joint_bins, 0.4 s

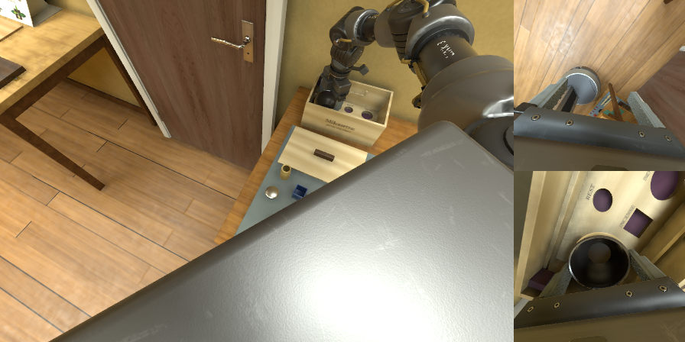R joints 79 47 -123 48 -53 20 20, 537 -592 75, 0 0 -100, -98 18 0, 99. L joints 125 55 -128 128 -71 10 -144, 412 371 318, 0 0 -100, 84 -54 0, 110. Torso joints 863. Base. Head -30 62. Camera 106 -32 739, 41 -23 -88, -50 -87 0

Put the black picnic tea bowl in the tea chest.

124 126 128 123 131 130 128 207 128 128 128 128 128 128 128 255 128 128 128 128 128 128
